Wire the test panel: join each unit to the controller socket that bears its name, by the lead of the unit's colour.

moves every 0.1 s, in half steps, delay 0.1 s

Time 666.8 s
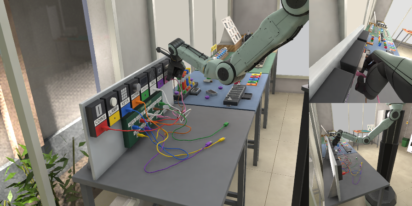C521 R511622648464593510546508588001t521541628i525568630m508555575r487552567e573586547

Rt502505498
R504500499
Rm500499501
R502500499t501504498i501496498
Rt500502499i500499499m500501500
Rt499500500i500501500m500501499
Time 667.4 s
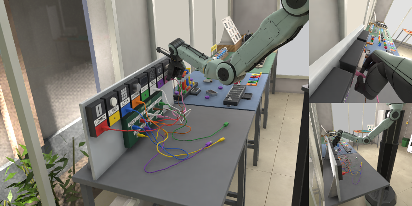C521 R511622648465593510546508588002t522540628i525568630m508554576r487552567e573586547

hold
R502500499t500499500i500501500
R502500499i500501500
Rt500497500i499503500
Rt500493501i499509500m500499504r500498503
Rt500490501i499510500m500498508r500497507
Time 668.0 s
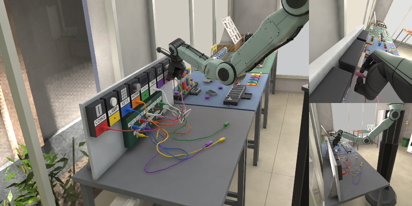C521 R512622648465593510546508588009t522536629i524573630m508554576r487551568e573586547

Rt500495500m500498510r500497508
Rt500500499m500499509r500499507
Rm500500506r500500505
hold
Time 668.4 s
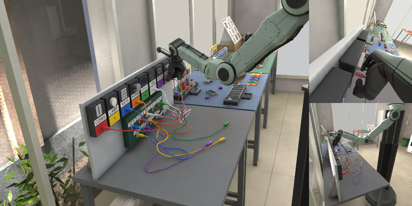C521 R512622648465593510546508588016t522531628i523580630m508552587r487549577e573586547

Rm500500502r500500502
hold
R503496497
R509492495
R521484491
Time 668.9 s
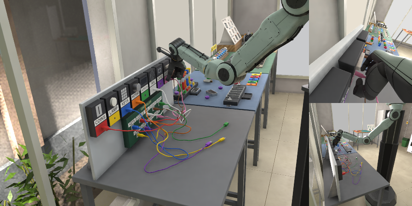C521 R512621647465593510546508588015t522532628i523580630m508552590r487549579e573586547

R533478486
R548476479502504499500
R560476472502508496500
R572486462502516493500
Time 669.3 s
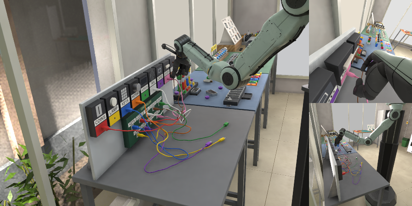C521 R523616643466593512549507587015t522532628i523580630m508552590r487549579e579592542

R583496453502522490500
R583508447502526490500
R580518447504530492500
R572534443503538495500
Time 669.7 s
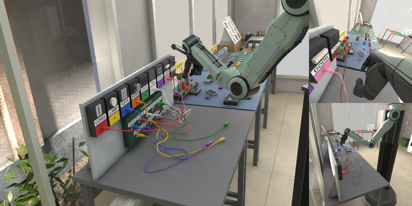C521 R541617632474594521565501576015t522532628i523580630m508552590r487549579e586601532

R565548441504544499500
R559558439507548502500
R557564437507550502500
R557566437507552502500
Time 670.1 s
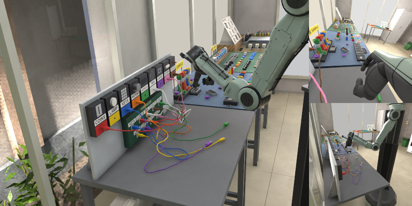C521 R555628619482593533587499549015t522532628i523580630m508552590r487549579e592607520

R554564440507550502500
R551566440507550502500
R547566438506548501500
R542566437504544499500
